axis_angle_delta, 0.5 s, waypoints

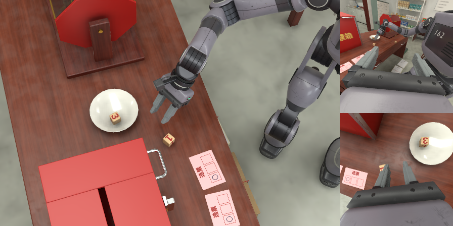R 508 -517 852, 53 -18 -83, -31 -95 0, 36. L 435 105 1062, -26 -96 -13, -96 27 -5, 94. Camera 1105 -248 2222, -40 -16 -90, -46 89 4

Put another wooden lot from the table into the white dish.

right position: -1.3 5.6 -1.0; rotation: 0.09 -0.05 1.00 4.8
left position: 0.0 0.0 0.0
